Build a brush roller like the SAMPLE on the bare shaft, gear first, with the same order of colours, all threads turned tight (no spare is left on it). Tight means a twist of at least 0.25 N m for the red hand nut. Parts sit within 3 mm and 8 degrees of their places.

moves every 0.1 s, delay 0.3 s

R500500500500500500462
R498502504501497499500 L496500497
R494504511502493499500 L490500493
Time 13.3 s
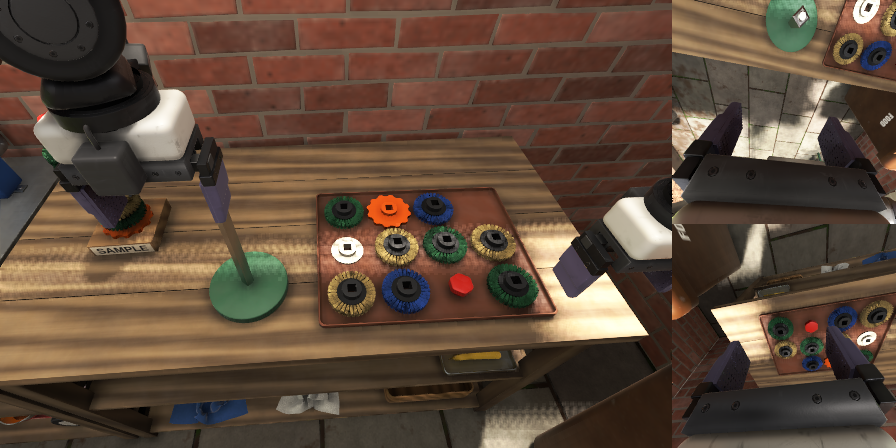C550 R577584299500600500400500493094e640551248 L457562305500600500600500507094e390530261

R487509522505485497500 L478500487
R481515534508475494500 L466500480
R477519541510468490500 L458500474
R477520542511464488500e476497531 L455500471
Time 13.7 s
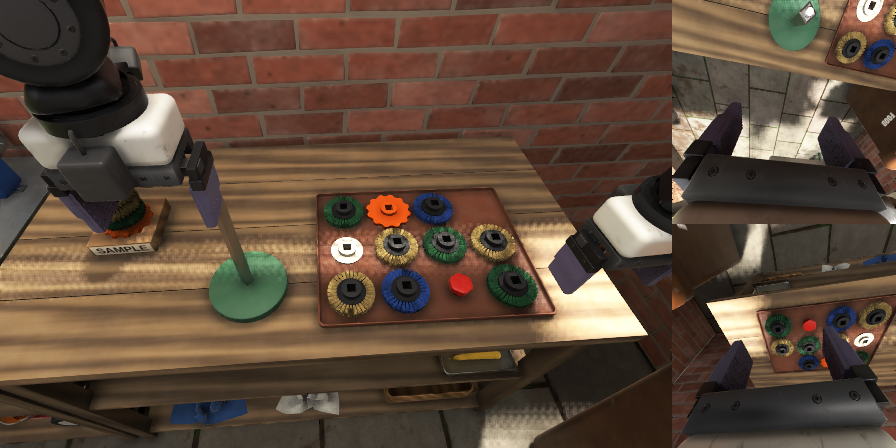C550 R575586303502600504402503482078e638551252 L453562302500600500600500507094e385531258

R478519541510462486500e477498528 L454500470
R480518539509462484500e477499526 L454500470
R481518537509463482500e475499525 L455500471
R481517536508463480500e476499523 L455499471
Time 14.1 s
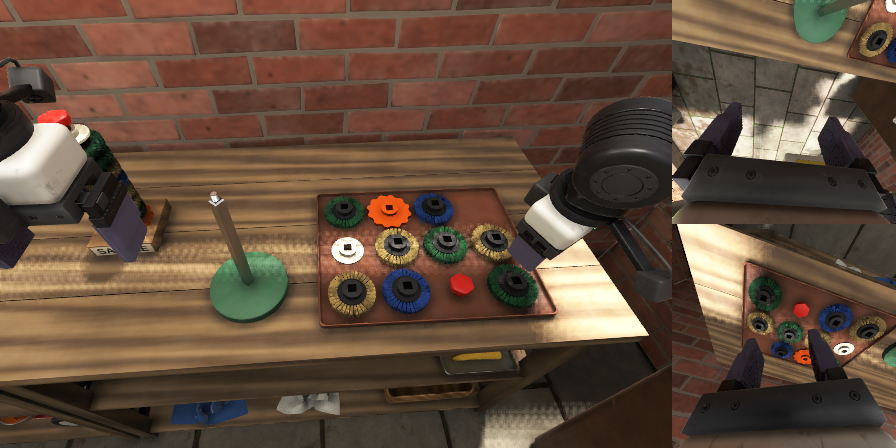C550 R566594320512597521424523439056e628550265 L435562290500600500600500507094e370536244

R482517535506464478500e474500523 L454499471
R482517535505465477500e473500522 L454500471
R482517534505466475500e470500522 L457500473
R482516534504467473500e468499521 L460500474
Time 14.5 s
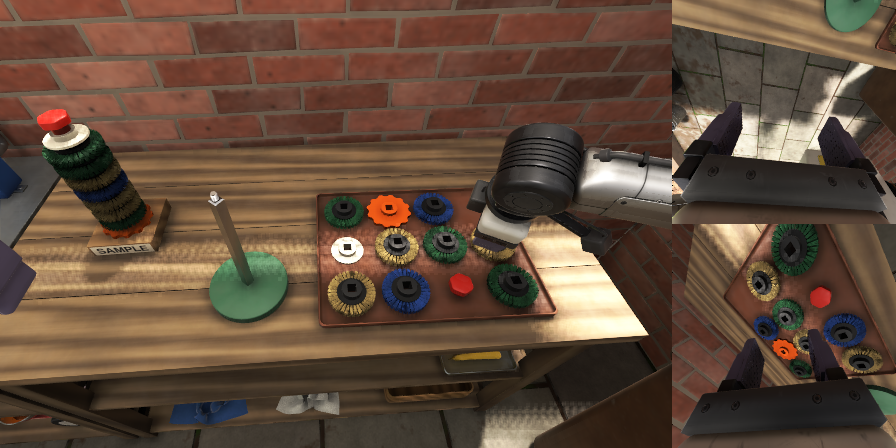C550 R558601335522589540474545415056e617550275 L416561278500600500600500507094e358544227

R482516535503469471500e465500521 L468500480e490515471
R481517536502471470500e462501521 L479500487e495506478
R480519537502472469500e458503521 L489500494e498500488
R479520539501473467500e454505520 L496500498
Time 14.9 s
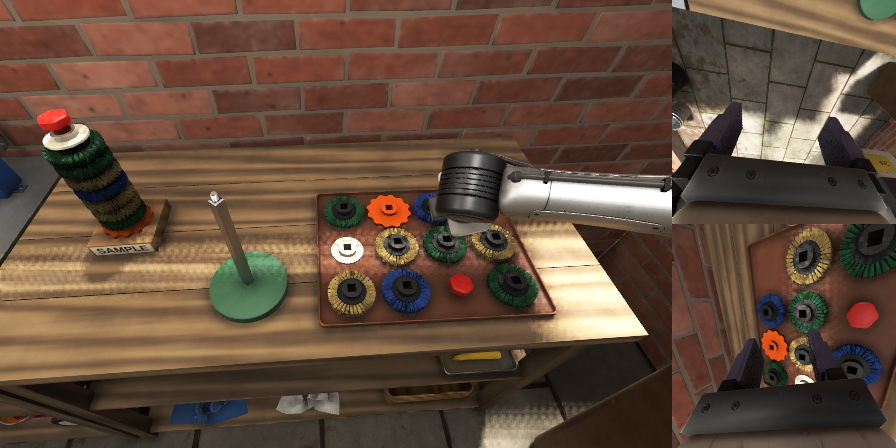C550 R550608350530576557533548418056e604550284 L399562267500600500600500507094e352553212

R478521540500476467500e450512520
R476524542500479467500e452525518
R476525540500484474500e460538515
R478525536500491485500e466542511
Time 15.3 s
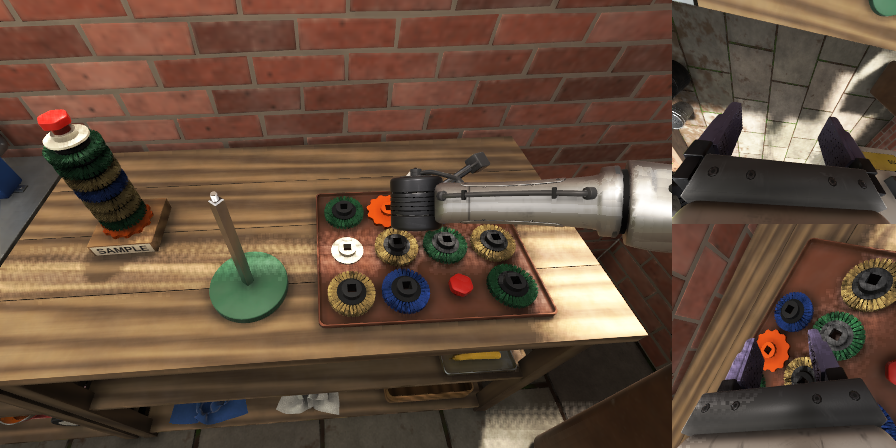C550 R541617366538560571577522440056e585553292 L397562265500600500600500507094e352553209

R484521528500496494500e471531507
R490515519
R495507510
R499503504
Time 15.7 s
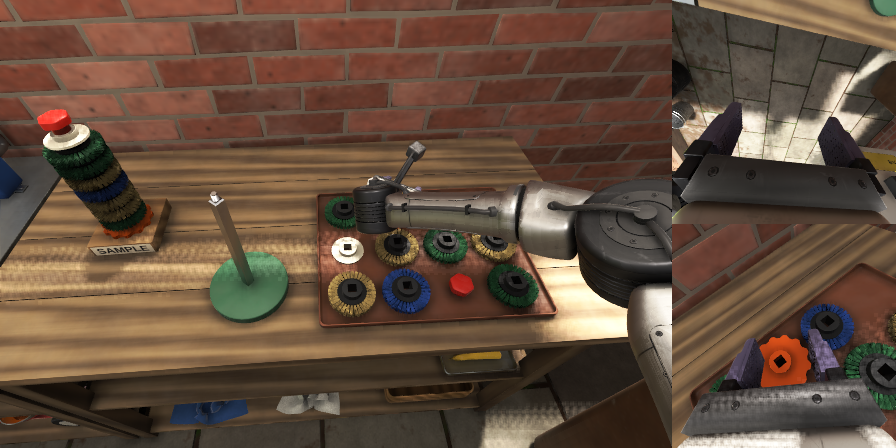C550 R532627380540550577589500454056e569568297 L397562265500600500600500507094e352553209

hold
R501500500
hold
R500505499
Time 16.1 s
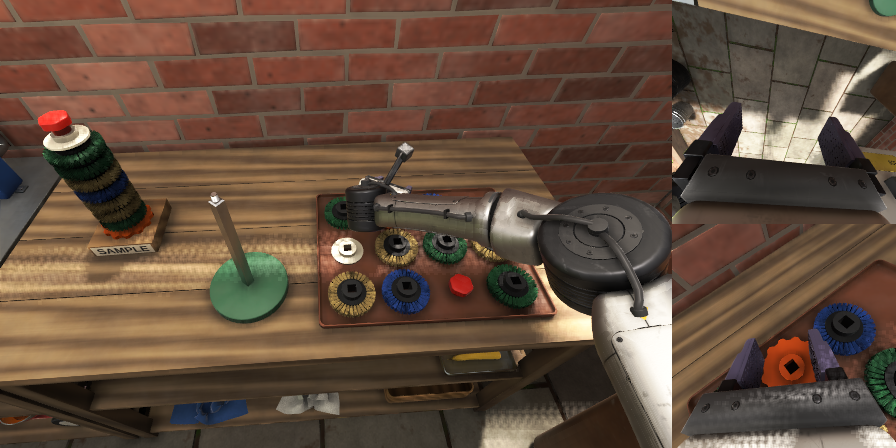C550 R531629383540550577589500454056e566570298 L397562265500600500600500507094e351553209

R500513497
R500520497
R500520498500500499460
R500516499500500499460
R500508500500500500460
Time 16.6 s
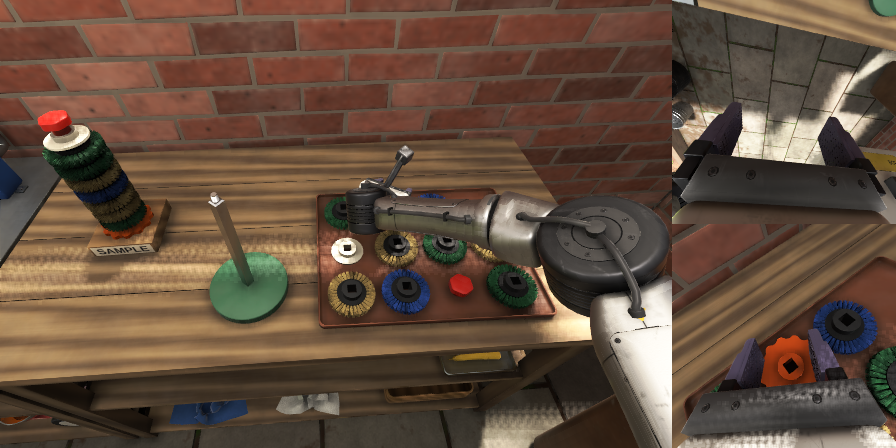C550 R531632382540550577589501454056e566573298 L397562265500600500600500507094e351553209

R500503500
R500501500500500500460
R500500500500500500460
hold
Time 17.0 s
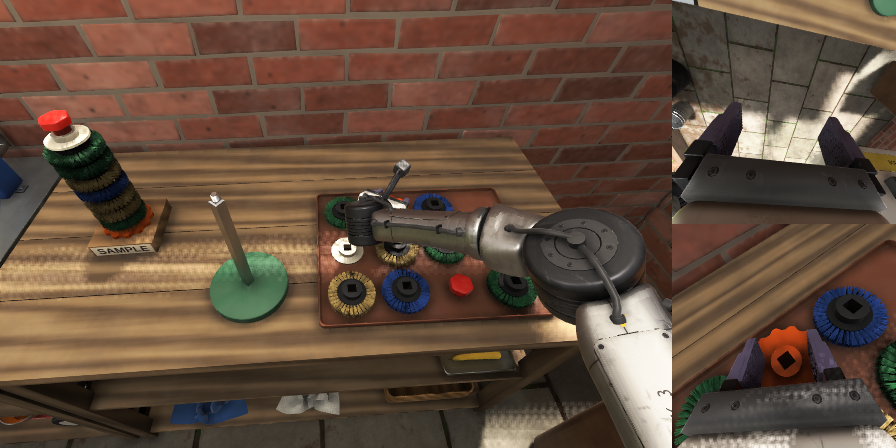C550 R531638382540550577589500454044e565576298 L397562266500600500600500507094e352553209

hold
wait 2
R499492500
R498482499
R495466497
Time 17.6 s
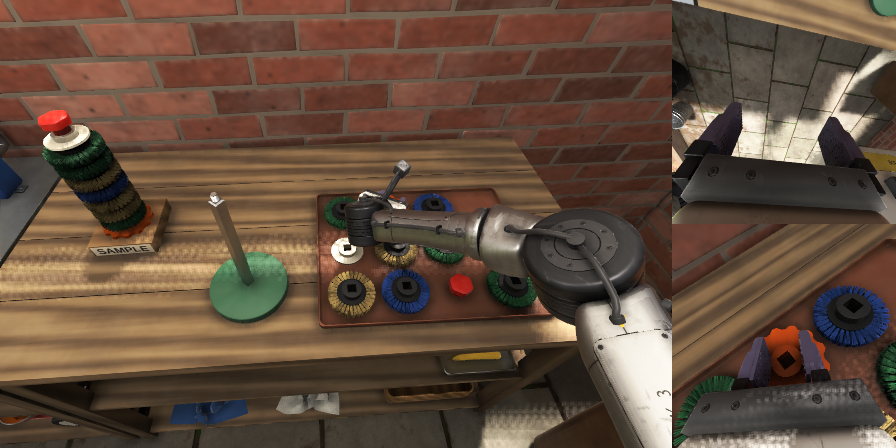C550 R531638382540550577589500454036e565576298 L397562265500600500600500507094e351553209

R492455494e507469498
R486449491500496500500e507462497
R481450488500491500500
R477451484500488500500
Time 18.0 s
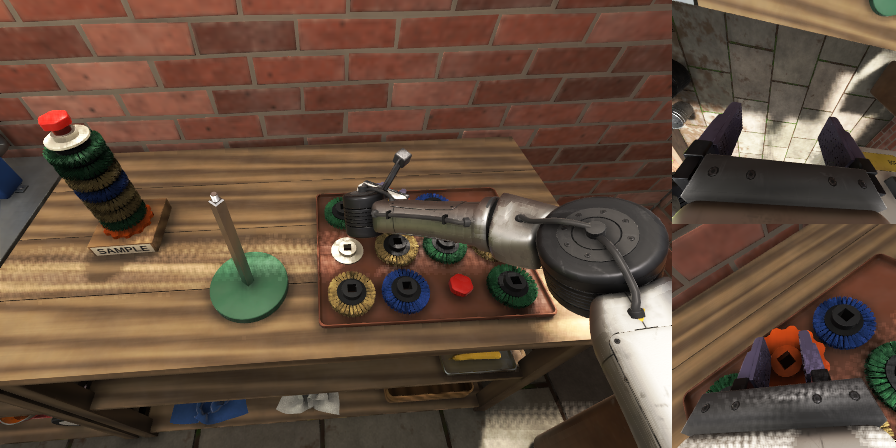C550 R529626381540550577589500454036e567568298 L397562266500600500600500507094e352554209

R474454482500487500500
R470456481500486500500
R467458480500485500500
R465460478500484500500
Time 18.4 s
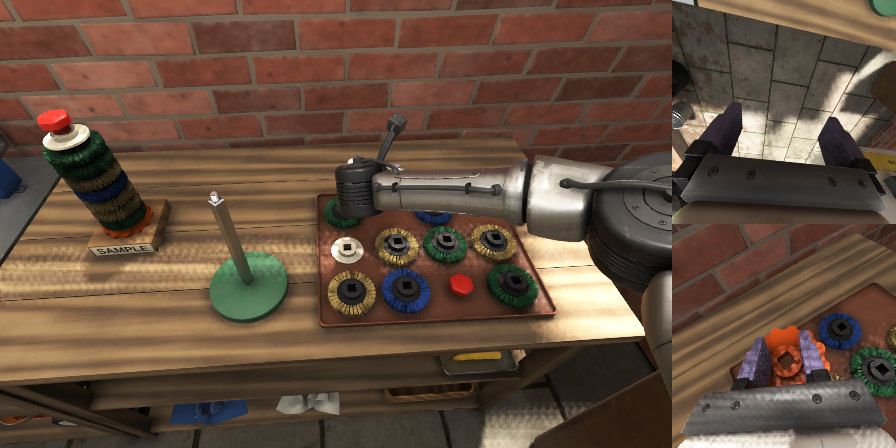C550 R520605374528550582595500468036e571553295 L397562265500600500600500507094e352553209

R464463476500483500500e500472491
R461465475500483500500e497475492
R460468474500483500500e495479493
R458471473500483500500
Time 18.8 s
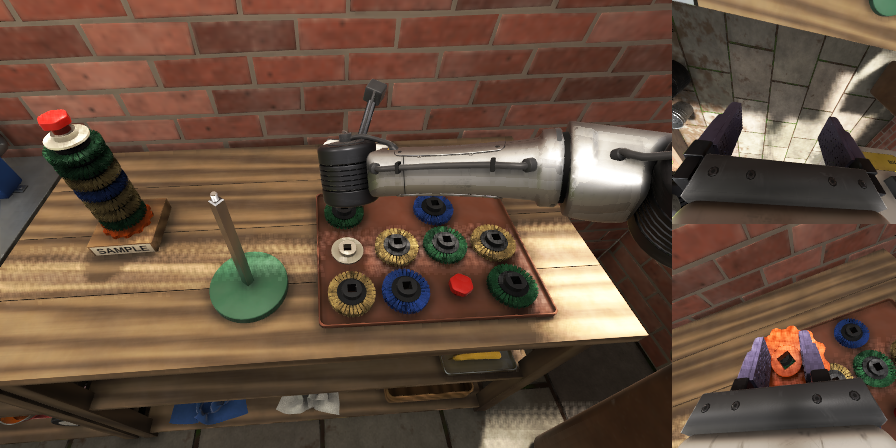C550 R505588365508550586600500491036e573542292 L397562265500600500600500507094e352553209

R457474472500483500500
R454477472500484500500
R453482471500486500500
R451487471500487500500
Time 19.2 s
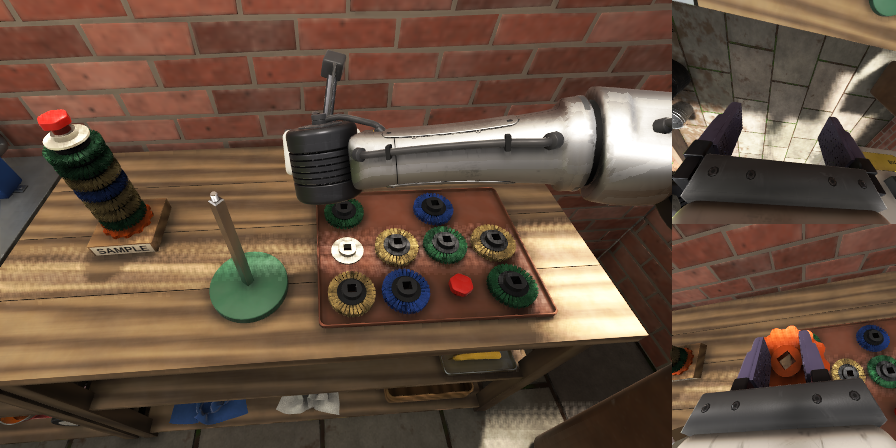C550 R488575353487550586599500515036e570534289 L397562265500600500600500507094e352553209

R451493472500488500500e472494498
R454500475500492500500e468497498
R459505478500496501500e468501499
R471508484e475503500
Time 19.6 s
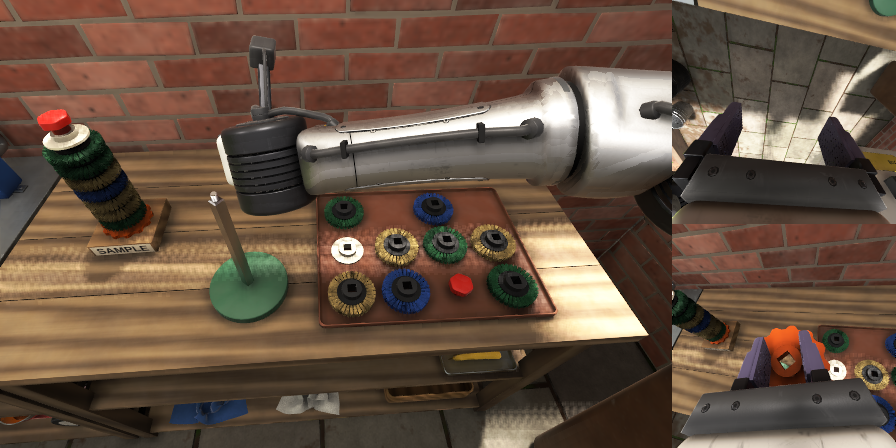C550 R468570341471550582594499534036e560531288 L397562265500600500600500507094e352553209

R482507491500499500500
R493504497
R498501499
hold
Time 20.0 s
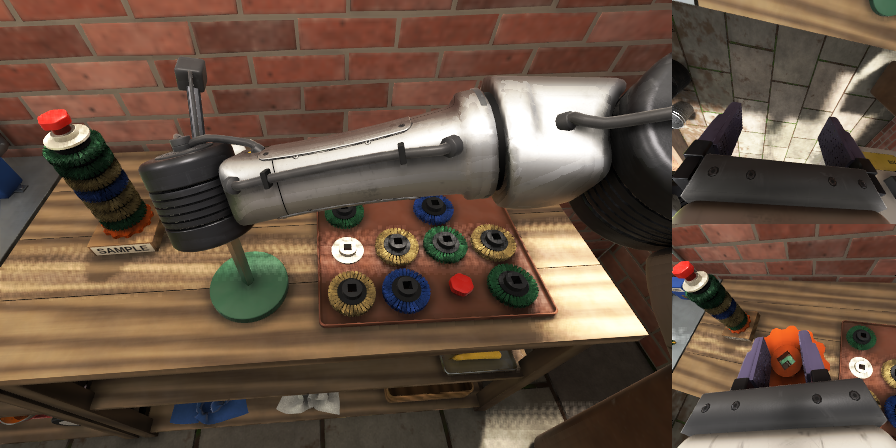C550 R455572334467550580593500537036e549531288 L397561265500600500600500507094e352553209

hold
R502500500500499500500
R503501499500498500500
R503504499
R501507499
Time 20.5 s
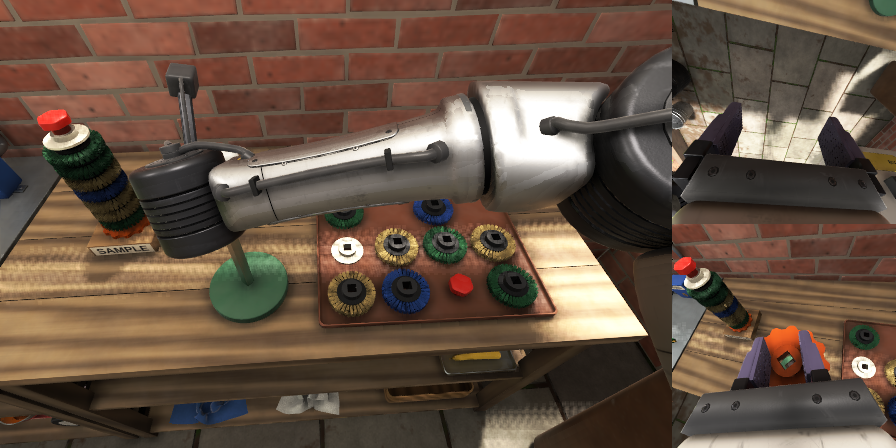C550 R454573334467550580593500538036e549531288 L397562265500600500600500507094e352553209

R500509500
R499509500
R500510500
R500511500
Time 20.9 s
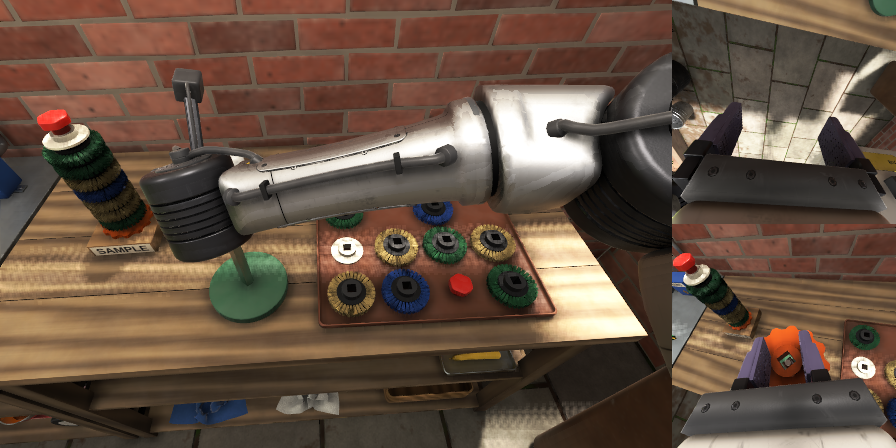C550 R455575333466550580592500539036e550533289 L397562265500600500600500507094e351553209

R500515500
R500521500
R500532500
R500543500
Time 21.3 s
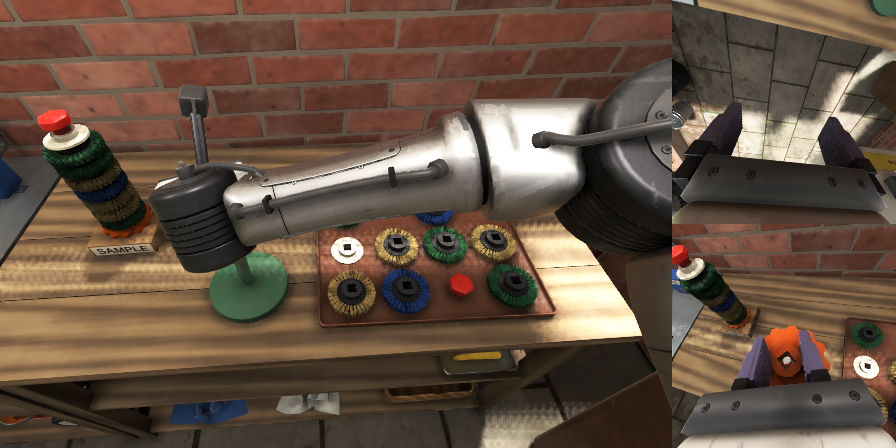C550 R455579334466550580592500539036e549535290 L397562265500600500600500507094e352553209

R500549500
R500550500
R500551500
R500551500e492530505
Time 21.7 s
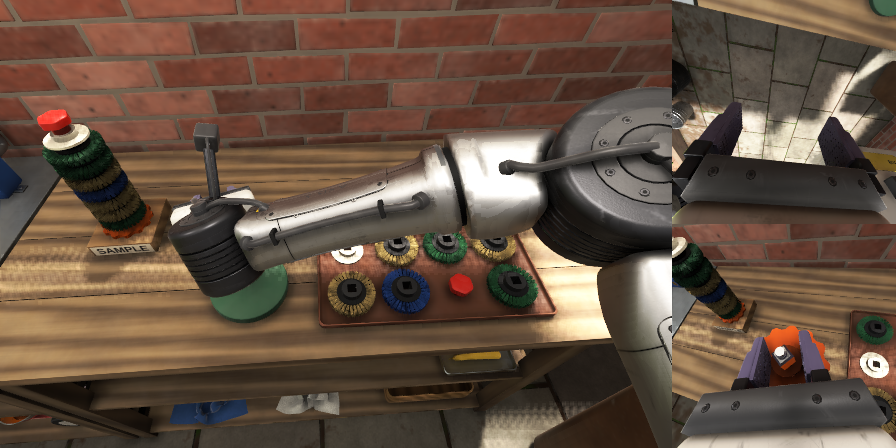C550 R455594333466550580592500540036e547545293 L397562265500600500600500507094e351553209

R500551500
R500548500
R500541500
R500532499
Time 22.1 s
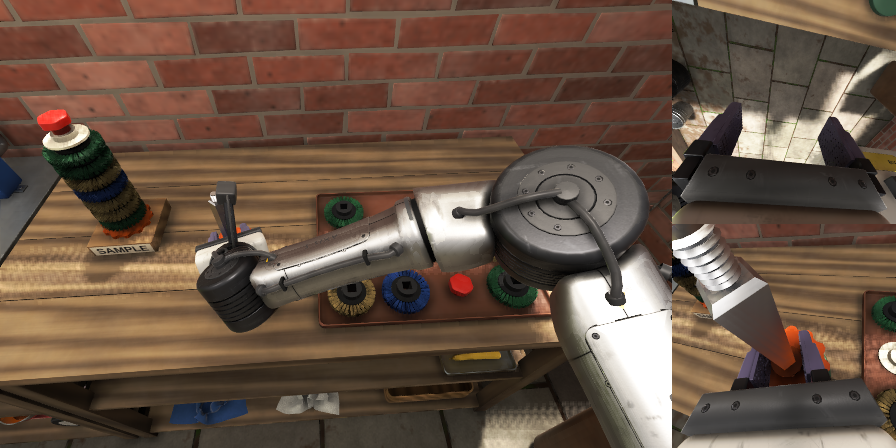C550 R455615334466550580592500540036e544559296 L397562265500600500600500507094e352553209

R500520500
R500511500500500500513
R500504500
hold
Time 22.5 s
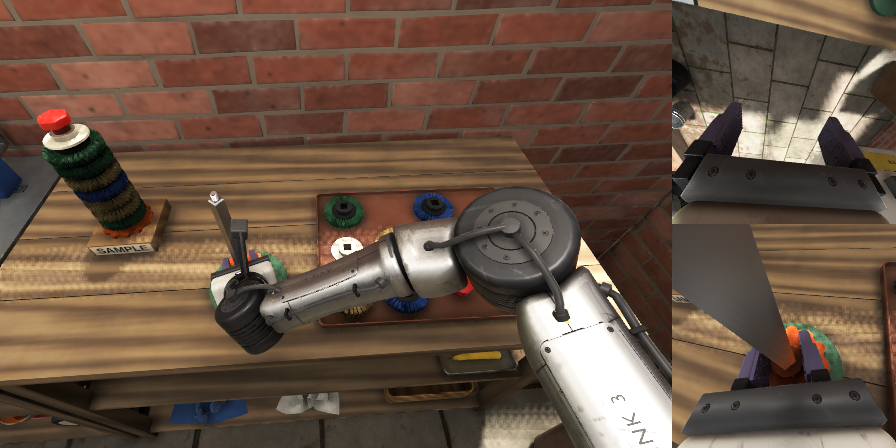C550 R455631333466550580592500539036e542569296 L397562266500600500600500507094e352553209

R500500500
hold
hold
hold
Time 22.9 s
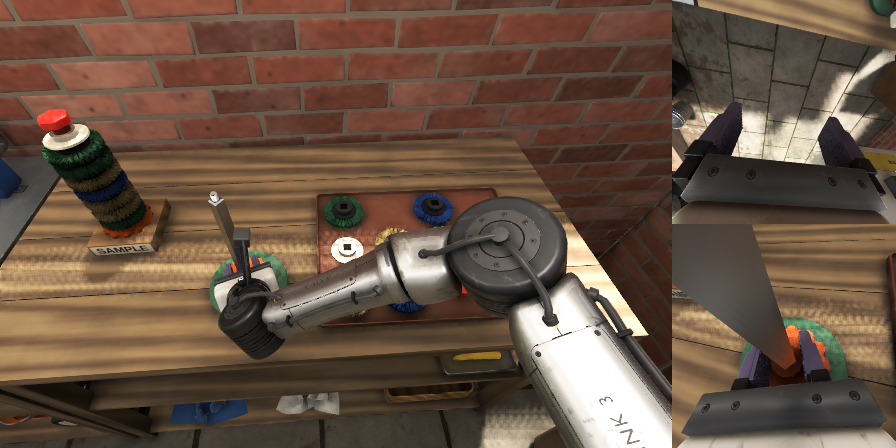C550 R455633333466550580592500540044e542570296 L397562266500600500600500507094e352553209

hold
R504499493500500500506
R509498485
R520494478500501500500
R529490478500502500500
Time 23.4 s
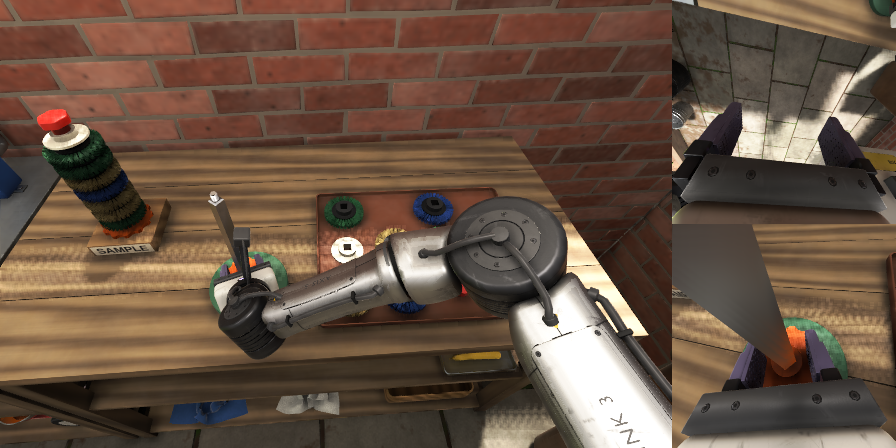C550 R455633333466550580592500539049e542570296 L396562266500600500600500507094e352553209

R537485494500505500500
R541483514500508500500
R540484532500511500500e529484500
R537487541500512500500e522487499
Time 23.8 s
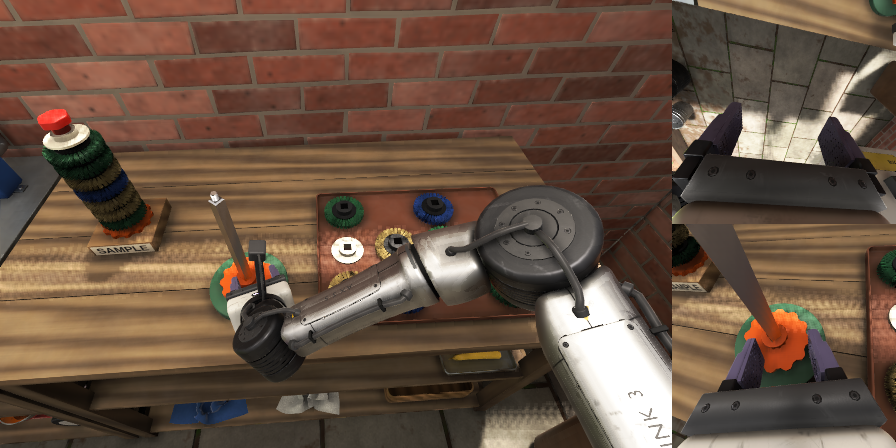C550 R466629325468550581593500536055e551565297 L397562265500600500600500507094e352553209

R533490547500513500500
R530493549500514500500
R528496550500514500500
R528499550500513500500
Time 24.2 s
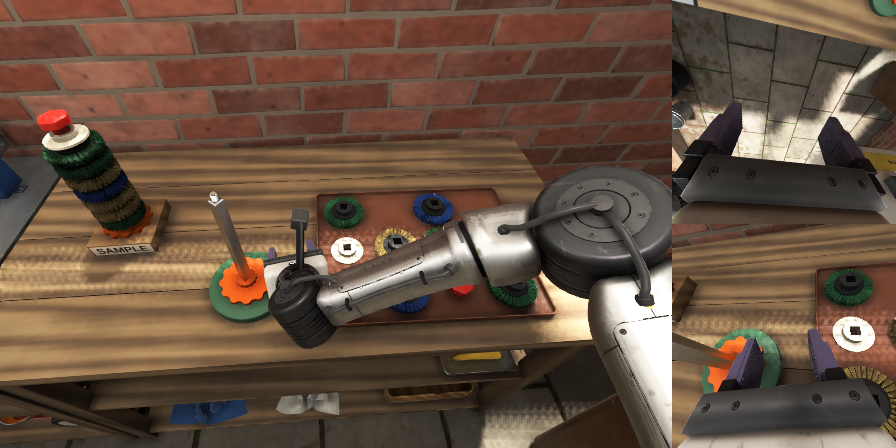C550 R482623341482550585598500521055e561561297 L397562265500600500600500507094e351553209

R527502551500512500500
R526505550500511500500
R523510546500509500500
R520513540500506500500e493514500
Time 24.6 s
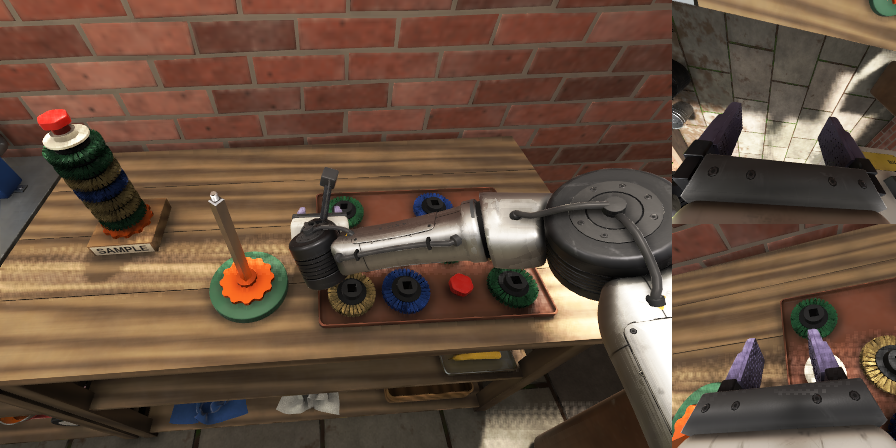C550 R494623363499550587600500502055e563563297 L397562265500600500600500507094e352553209

R515513528
R509509516
R504506507
hold
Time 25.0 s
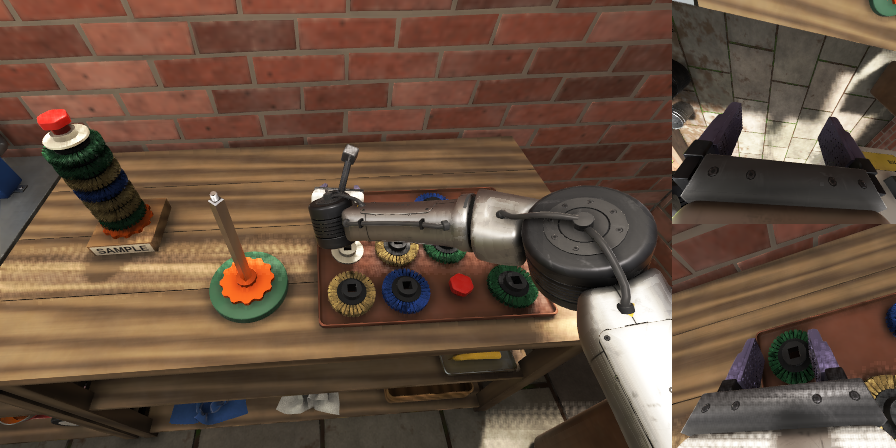C550 R502627379507550586600500492055e560569298 L397561266500600500600500507094e352553209

hold
hold
R500506499
R500513499
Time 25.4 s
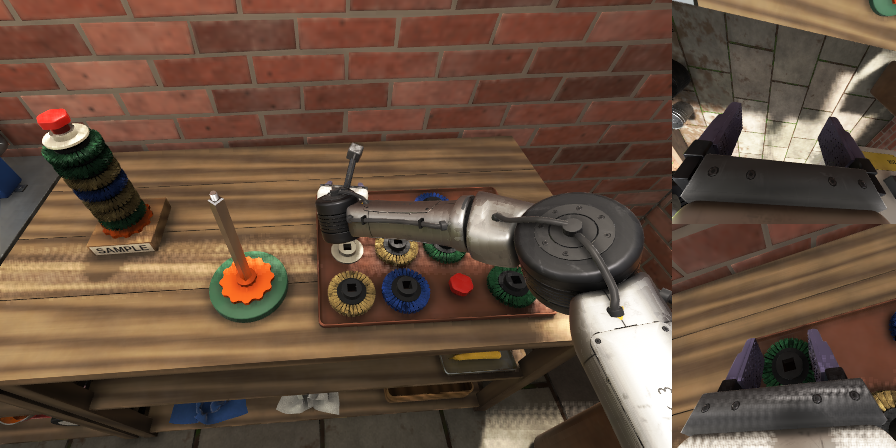C550 R503628381507550586600500492055e560570298 L397561265500600500600500507094e352553209

R500516499
R499514499500500500460
R500510499500500500460
R500505500500500500460
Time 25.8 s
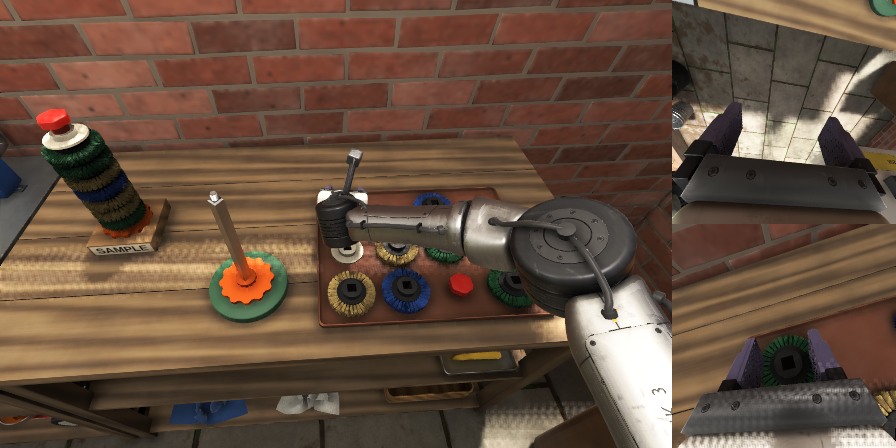C550 R503633381507550586600500492055e559573298 L397561265500600500600500507094e352553209

R500502500
R500501500500500500460
R500500500500500500460
R500500500
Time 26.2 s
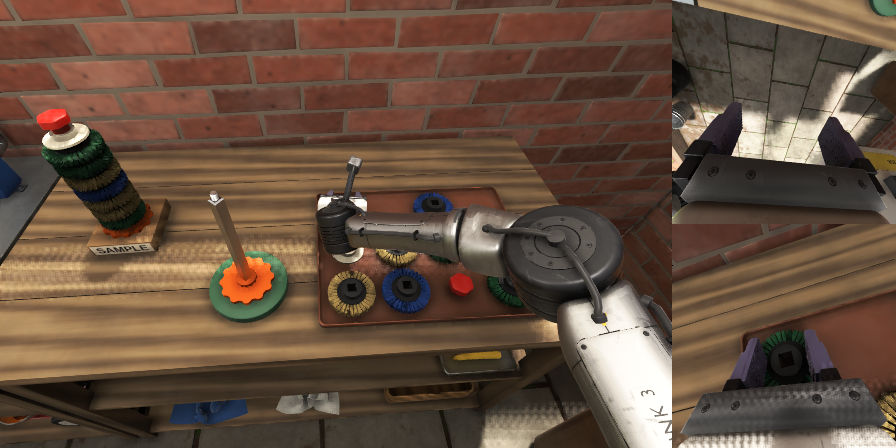C550 R503635381507550586600500492039e559575298 L397561266500600500600500507094e352553209

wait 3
R500493500
R499483499
R497468497
R494456494500498500500e507467499
